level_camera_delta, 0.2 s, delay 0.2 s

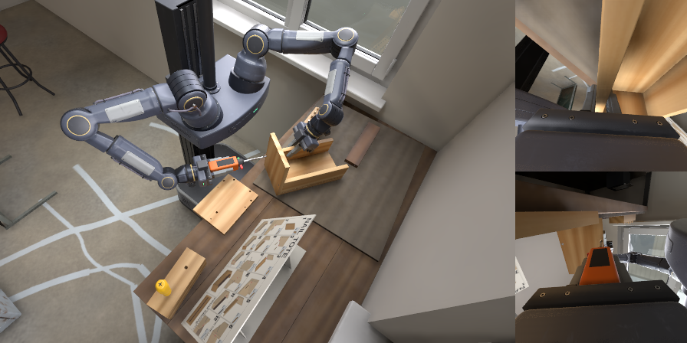R -30 886 584, 95 0 32, -32 1 95, 42. L 207 891 664, -53 83 -17, 32 1 -95, 16. Base. Camera 970, 8 84 53, 100 -9 0

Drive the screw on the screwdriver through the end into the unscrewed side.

R514498505502500500490 L488499497498500501485 B500500500
